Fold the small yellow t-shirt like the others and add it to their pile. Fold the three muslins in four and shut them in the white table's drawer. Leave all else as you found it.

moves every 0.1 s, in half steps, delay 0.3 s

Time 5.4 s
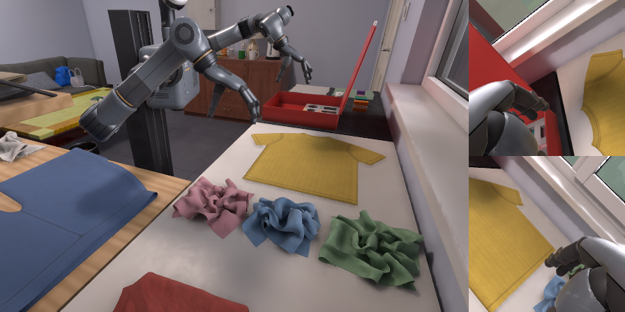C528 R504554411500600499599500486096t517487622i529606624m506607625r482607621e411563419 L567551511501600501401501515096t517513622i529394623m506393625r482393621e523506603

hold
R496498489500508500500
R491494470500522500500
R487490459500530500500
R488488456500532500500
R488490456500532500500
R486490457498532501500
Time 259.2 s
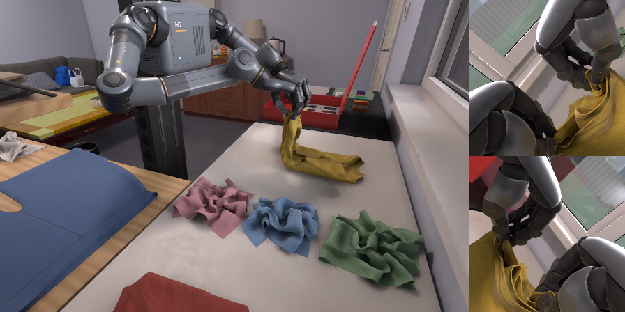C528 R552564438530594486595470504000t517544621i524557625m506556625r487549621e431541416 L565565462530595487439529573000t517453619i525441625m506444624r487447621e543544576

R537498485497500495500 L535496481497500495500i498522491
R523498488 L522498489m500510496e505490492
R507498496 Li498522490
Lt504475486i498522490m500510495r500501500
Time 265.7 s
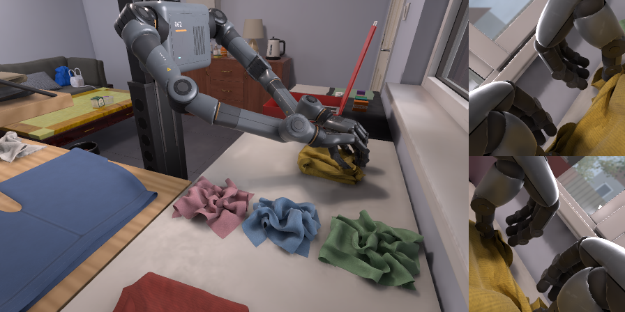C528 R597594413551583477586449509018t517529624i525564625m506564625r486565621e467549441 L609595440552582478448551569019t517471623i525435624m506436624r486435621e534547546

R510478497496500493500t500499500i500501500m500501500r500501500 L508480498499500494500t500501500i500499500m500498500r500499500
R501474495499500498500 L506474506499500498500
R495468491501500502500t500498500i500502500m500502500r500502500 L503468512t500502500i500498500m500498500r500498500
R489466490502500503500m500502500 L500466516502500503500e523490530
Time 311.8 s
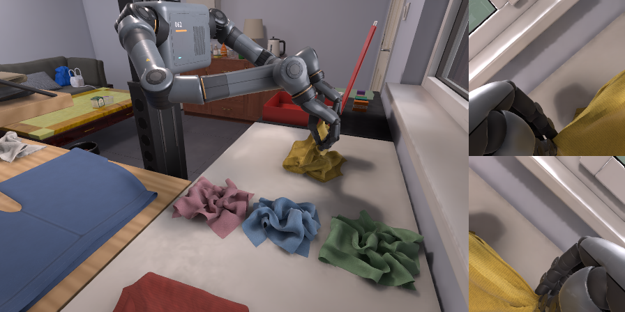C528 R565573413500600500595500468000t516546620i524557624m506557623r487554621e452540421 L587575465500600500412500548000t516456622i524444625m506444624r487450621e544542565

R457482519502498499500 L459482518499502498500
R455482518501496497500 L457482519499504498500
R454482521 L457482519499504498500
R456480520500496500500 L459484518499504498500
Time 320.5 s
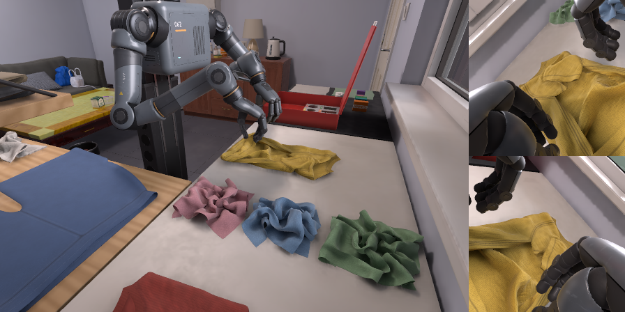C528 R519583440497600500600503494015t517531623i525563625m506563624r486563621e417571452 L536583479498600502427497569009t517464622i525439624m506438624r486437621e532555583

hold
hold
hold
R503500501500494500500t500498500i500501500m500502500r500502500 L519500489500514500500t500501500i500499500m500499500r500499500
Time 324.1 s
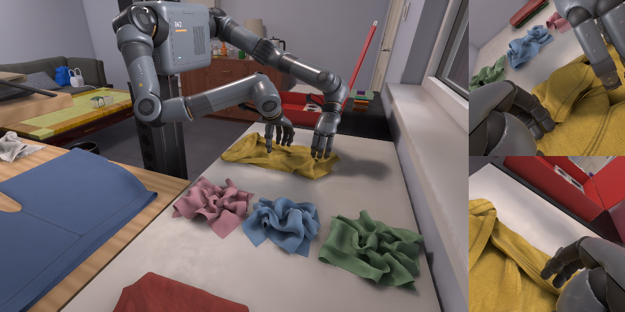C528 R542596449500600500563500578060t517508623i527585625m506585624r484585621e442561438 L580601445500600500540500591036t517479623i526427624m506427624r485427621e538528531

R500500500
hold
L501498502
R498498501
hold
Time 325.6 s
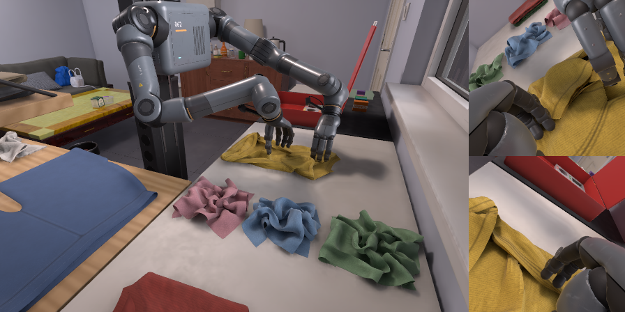C528 R542597449500600500563500578060t517508623i527585625m506585624r484585621e442561438 L580602445500600500540500591036t517479623i526427624m506427624r485427621e537527528

L500506500
L498506501
L497508502
Li500499500
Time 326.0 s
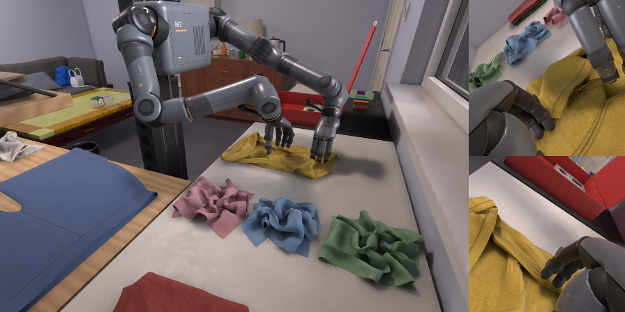C528 R542597449500600500563500578060t517508623i527585625m506585624r484585621e442561438 L580603445500600500540500591036t517479623i526427624m506427624r485427621e535526525

hold
Lm500499501
Li500499501
hold
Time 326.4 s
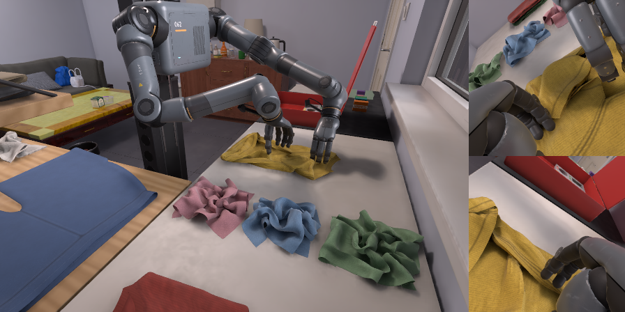C528 R542597449500600500563500578060t517508623i527585625m506585624r484585621e442561438 L580604445500600500540500591036t516480623i526427625m506427625r485427621e535526525

Lt501500501
Lm500498500e491492485
R502502499 Li500498500
R505506497501498502500 Lt501501500
R509508495501496502500
R510508497500496500500 Lm500499501
R507510496500496500500 Lt501501500
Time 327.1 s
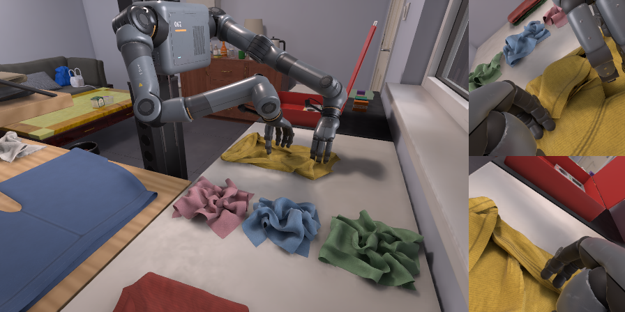C528 R542597448500600500562500578060t517508623i527585625m506585624r484585621e443561438 L580604445500600500540500591036t516479624i526427625m506426624r485427621e533524523

R507508496500496500500
R509508495500496500500 L498508501i500499500
R507508496500496500500
R502510499 Lt501501500
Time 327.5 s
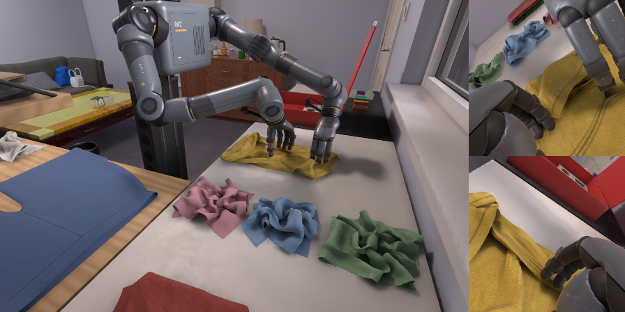C528 R544599448500600500560500580060t517508623i527585625m506585624r484585621e445560438 L580604445500600500541500591036t517479624i526427625m506427625r485427621e533524523

R499510503
R498512501
R498512501
R497512502
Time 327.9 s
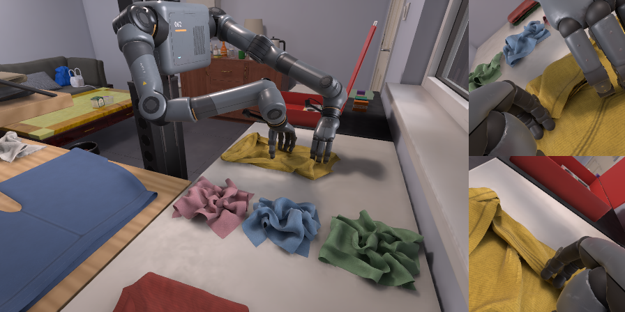C528 R544601447500600500558500581060t517508623i527585625m506585624r484585621e446560438 L580604445500600500541500591036t517480624i526427625m506427625r485427621e533525523

R497510502i500501500m500501500r500501500
R495504503
R491500505
R490502506
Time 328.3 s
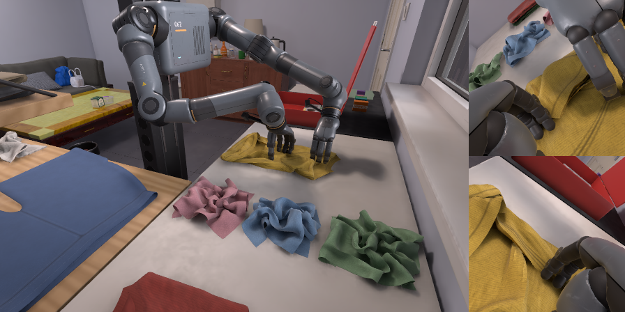C528 R544603448500600500558500581060t517508623i527585625m506585624r484585621e445560439 L580604445500600500541500591036t517480624i526427625m506427625r485427621e533525523

R490502503500498500500e492508507
R490502503
R491500505
R491500505
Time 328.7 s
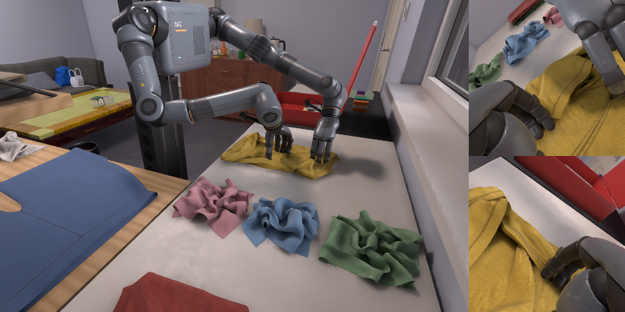C528 R542603449500600500558500582061t517508623i527585625m506586624r484586621e443562439 L580604445500600500541500591036t517480624i526427625m506427625r485427621e533525523

R490500503
R490500503501498502500
R491500505 Lm500498500
R491502505t500499500i500501500m500501500r500501500
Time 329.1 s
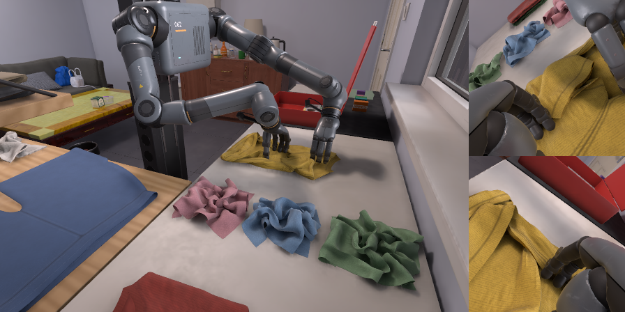C528 R539603450500600500558500582061t517508623i527585625m506586624r484586621e441563440 L580604445500600500541500591036t517480624i526427625m506427625r485427621e534525523

R490502503
R489500504
R489500504500498500500
R490500503 Li500498500
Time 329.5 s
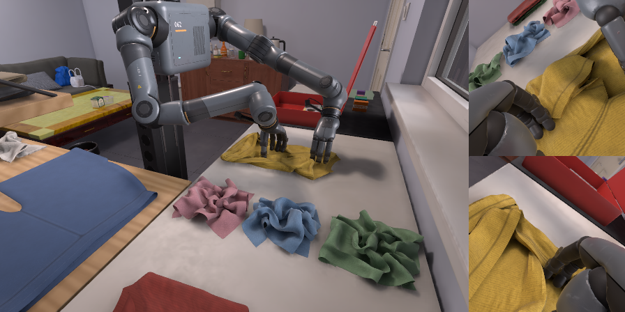C528 R537603451500600500557500582062t516507623i527586625m506586624r484586621e439563440 L580604445500600500541500591036t517480624i526427625m506427624r485427621e534525523

R491500505
R491500505
R491502505 Lm500499501
R491502505 Li500499500
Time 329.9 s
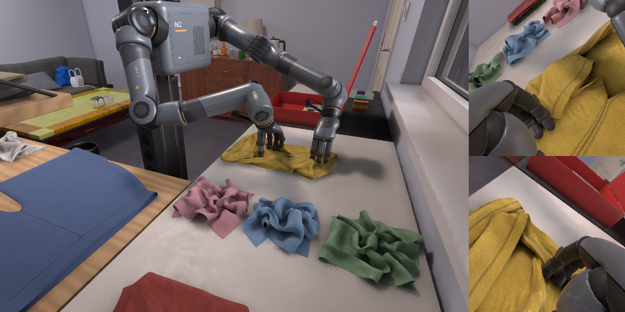C528 R535603452500600500556500583063t516507623i527586625m506587624r484586621e437564440 L580604445500600500541500591037t517480624i526427625m506426624r485427621e534525523

R490500503500498500500
R490500503t500499500i500501500r500501500
R490500503
R490500506
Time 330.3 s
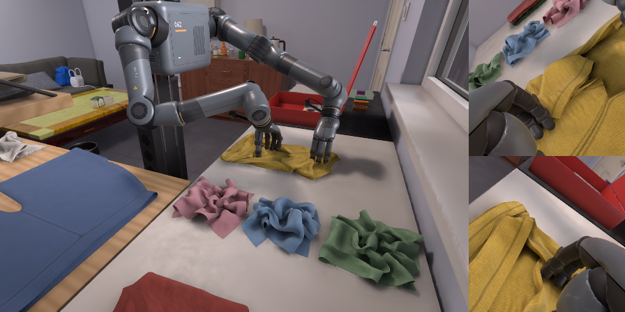C528 R533603453500600500556500583063t516507623i527586625m506587624r484586621e435564440 L580604445500600500541500591037t517480623i526427624m506427624r485427621e534525523

R490502506
R490502503500498500500 Li500499501
R490500503
R490500503m500501500
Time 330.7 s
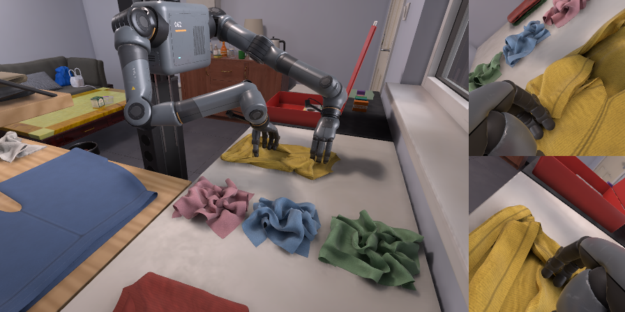C528 R530603455500600500555500583064t516507623i527587625m506587624r484587621e433565441 L580604445500600500541500591037t517480623i526427624m506427624r485427621e534525523

R490502503i500500499 Lt501501500m500498501
R491502505
R491500505 Li500499500
R489500504500498500500i500501500
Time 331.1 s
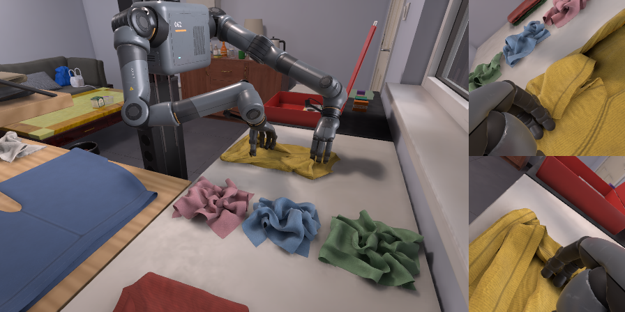C528 R528603456500600500555500584064t516507623i527587625m506587624r484587621e431565441 L580604445500600500541500591036t517480623i526427625m506427625r485427621e534525523

R489502504t501499500m500501500r500501500
R491502505
R493500504
R490500503
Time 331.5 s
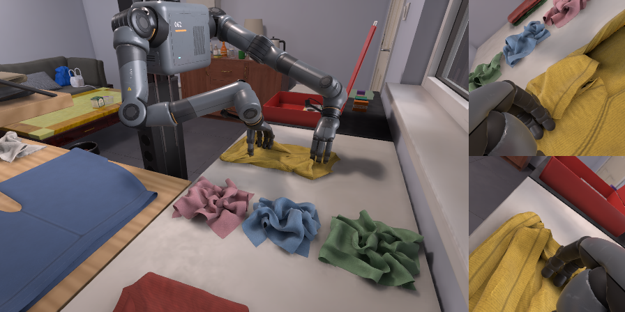C528 R526603457500600500554500584064t516506623i527588624m506587624r484587621e428566441 L580604445500600500541500591037t517480623i526427625m506427625r485427621e534525523

R489500504
R490502503500498500500t500499500
R490502503t500498500
R491500505 Lt500500501
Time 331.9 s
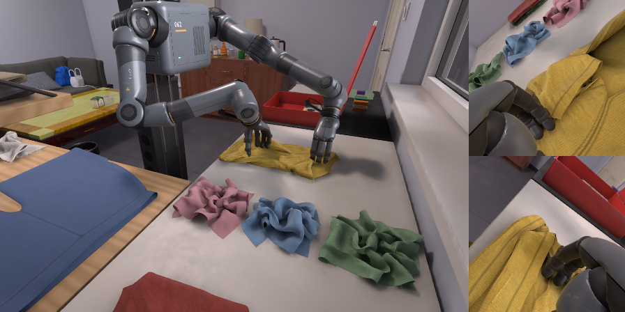C528 R524603458500600500554500584065t517506623i527588624m506588624r484588621e426566441 L580604445500600500541500591037t517480623i526427625m506427625r485427621e534525523

R491500505
R490502503t501499501
R489502504501498502500
R491500505r500501500 Lt500501500i500499499
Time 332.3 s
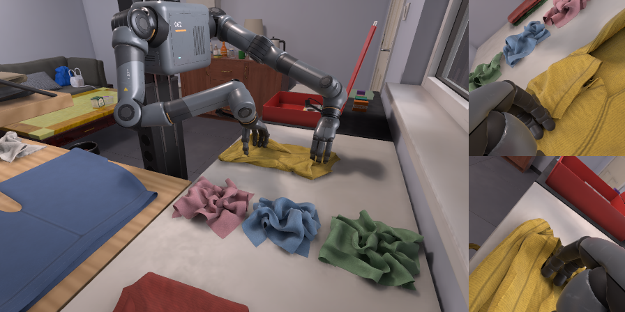C528 R522603459500600500553500585067t516505623i527588624m506588624r484588621e424566442 L580604445500600500541500591036t517480624i526427625m506427625r485427621e534525523

R491500505
R490502503t500503500i500496500m500499500r500496500
R490502503t500509500i499492500m500497500r501493500 L499506503
R490500503500498500500t500517499i499489500m500495500 Li500499501
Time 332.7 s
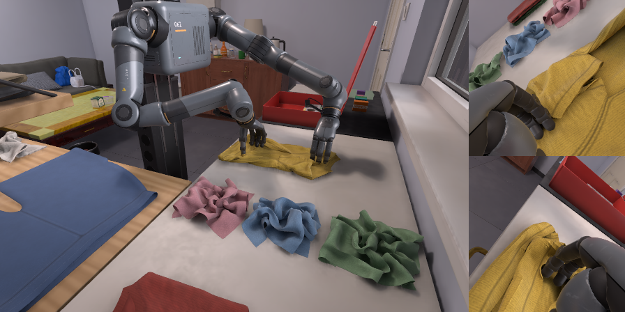C528 R519603460499600500552500585068t517504624i527588624m506588624r484589621e422566442 L580604445500600500541500591036t517480624i526427624m506427625r485427621e534525523

R490500503i499491500m500494500r500495500
R491500505t500507499i500496500m500496500
R491500505t500497500i500503500m500501500r500501500 Lm500498500
R490500503500498500500t500488500i501510500m500505500r499506500 Lt499501499
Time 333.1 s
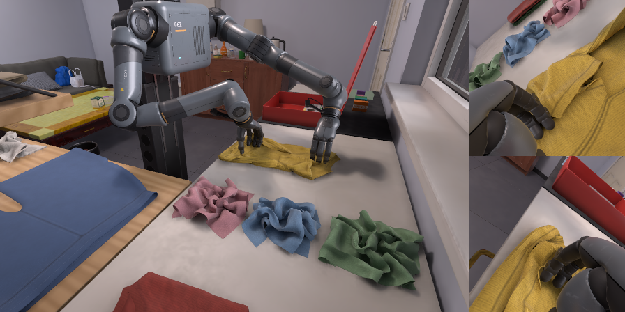C528 R517603461500600500552500586046t517518624i526577624m506584624r484582621e420566442 L580604445500600500541500591037t517479624i526426625m506427625r485427621e534525523

R490500503t500486500i501512500m500507500r499508500 L498508501
R491502505 Li500500501
R491502505 Li500500501m500499501
R490500503500498500500 Li500499500
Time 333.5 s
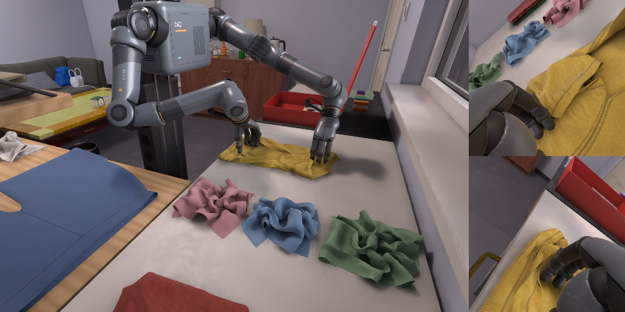C528 R515603462500600500551500586059t517510624i527585624m506587624r484586621e418566442 L580604445500600500541500591037t517480623i526426625m506426624r485427621e534525523

R490500503r500501500 Li500499500
R490500503 Lt500501501
R490500503 Li500499500
R490500503500498500500e493504509 Lt500500501
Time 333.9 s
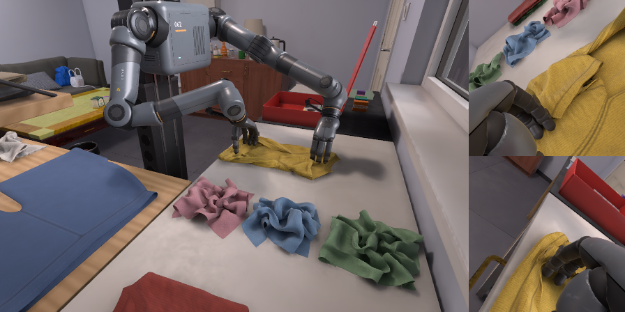C528 R513603463500600500550500587067t517505623i527589624m506589624r484589621e416566443 L580604445500600500540500591037t517480623i526427625m506427625r485427621e534525523

R491502505e493504509
R491502505
R490500503
R490500503501498502500
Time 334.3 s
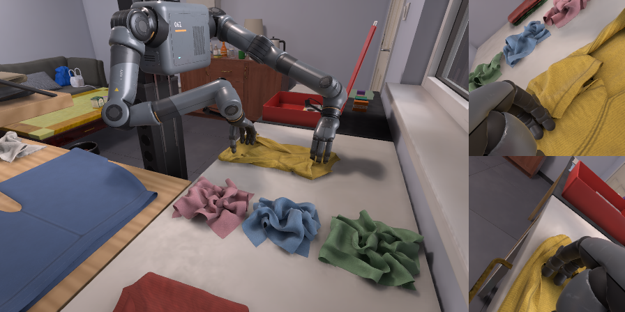C528 R510603465500600500549500587068t517505623i527589624m506589624r484589621e414567444 L580604445500600500540500591036t517480624i526427625m506427625r485427621e534525523

R490500503
R490502503500498500500
R490502503t500499500 L499506503
R491500505 Lt500501499
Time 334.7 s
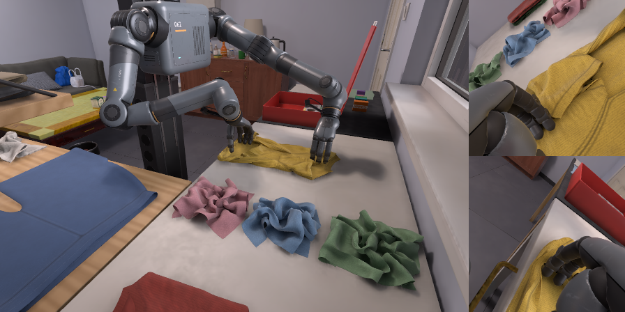C528 R508603466499600500548500587068t517505623i527589624m506589624r484589621e412566444 L580604445500600500540500591036t517480624i526427625m506427625r485427621e534525523

R491500505 Li500499499
R490500503500498500500i500501500
R490500503 Lm500498500
R490502503 Li500499500m500499500r500501500
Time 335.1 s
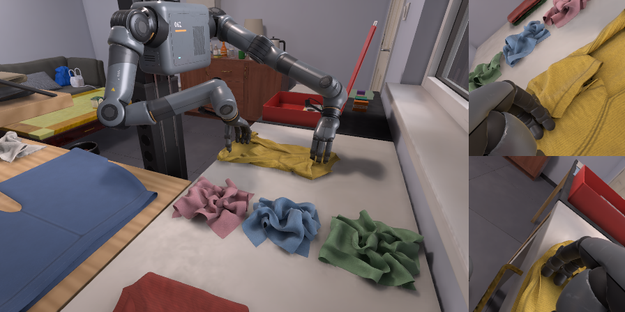C528 R506603467500600500548500588068t517504623i527589624m506589624r484589621e410566445 L580604445500600500541500591037t517480623i526427625m506427625r485427621e534525523

R491502505m500501500r500501500 Lt500494500i500502501m500502500r500505500
R491500505500498500500 Lt501487498i500506499m500504499
R490500503 L499506503t502481496i499510499m500506499
R490500503 Lt501487497i499508499r500503500
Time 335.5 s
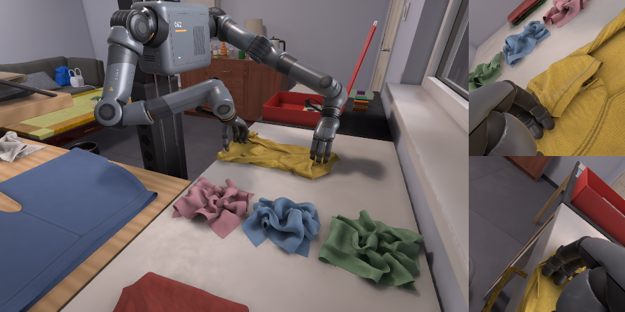C528 R504603468500600500547500588069t517504623i527589624m506589624r484589621e408566445 L580604445500600500541500591036t517479623i526427624m506427624r485429621e534525523

R490500503 Lt500497500i500503500m500503500r500503500
R490500506500498500500 Lt499503502m500502501r500504500e494494490
R492500507 Lt499506502i500499501
R491500505 Lt499505502r500503500
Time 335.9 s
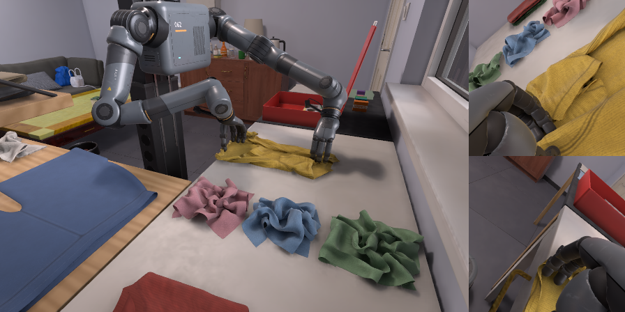C528 R501603468500600500547500589069t517504623i527589624m506590624r484590621e406566445 L580604445500600500541500591014t518464620i525434623m506433623r486433621e534525523

R491500505501498502500 Lt500504501m500501500r500503500
R491500505 Lt500503501
R490500503 Lm500501500
R489502504 Lt500503501
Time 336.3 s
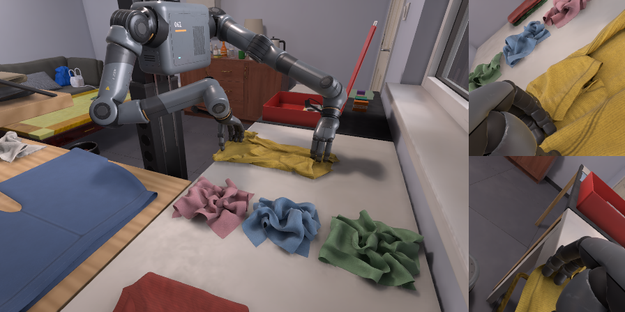C528 R499603470499600500545500589069t517504623i527589624m506590624r484590621e404565445 L580604445500600500541500591019t517469622i525434624m506434624r486437621e533524522

R489500504500498500500t500499500
R490500503 Lr500501500e503508510
R490500503
R491500505
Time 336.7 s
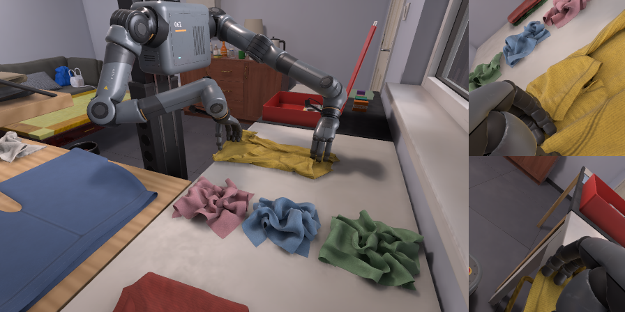C528 R497603471499600500544500590069t517504623i527589624m506590624r484590621e402565446 L580604445500600500541500591020t517471623i525434624m506434624r486438621e533524522

R491500505500498500500
R491500505t500501500i500499500m500499500r500499500
R493498504
R496494500
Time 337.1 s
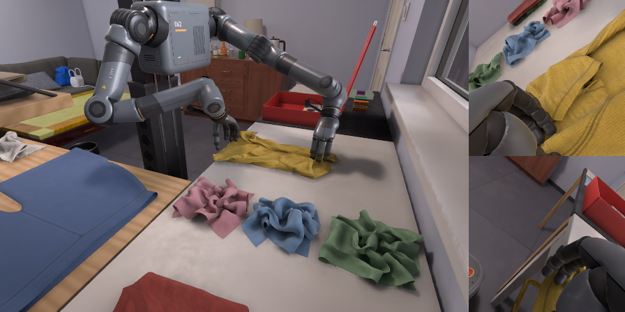C528 R495603472499600500544501590070t517503623i527589624m506590624r484590621e400564446 L580604445500600500541500591020t517471623i525434624m506434624r486439621e533525523

R499490498500502500500
R499488498
R499488498500502500500e497504507
R499490498t500502500i500499500m500499500r500499500
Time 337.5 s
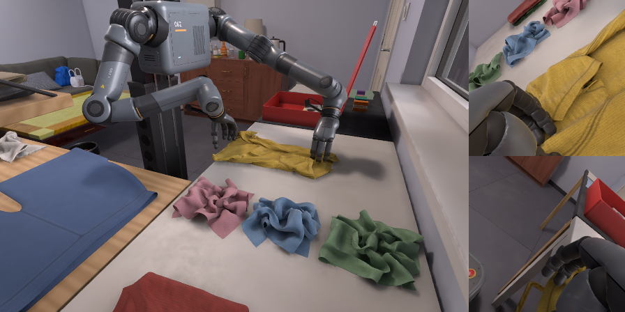C528 R493602472499600500544500590068t517504623i527589624m506589624r484589621e399564446 L580604445500600500541500591020t517471623i525434624m506434624r486439621e533525523

R500490500500502500500
R500488500r500499500
R499488498500502500500
R499490498
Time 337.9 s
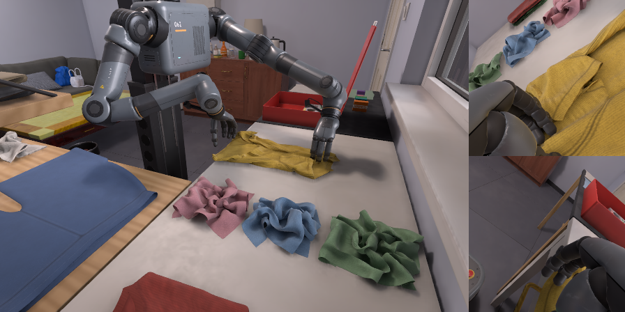C528 R493599472500600500545500589067t517505623i527588624m506588624r484589621e398564447 L580604445500600500541500591020t517471623i525434624m506434624r486439621e533524522

R499490498500502500500t500502500i500498500m500499500r500499500
R499490498t500504500i500497500r500498500
R499490498t500501500i500499500m500498500
R500490500501502502500
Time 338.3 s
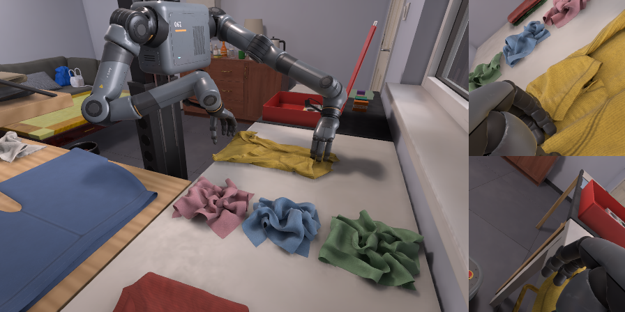C528 R493597472500600500546500589065t517506623i527587624m506588624r484588621e398564447 L580604445500600500541500591020t517471623i525434624m506434624r486439621e533524522

R500488500
R499488498500502500500
R499490498
hold
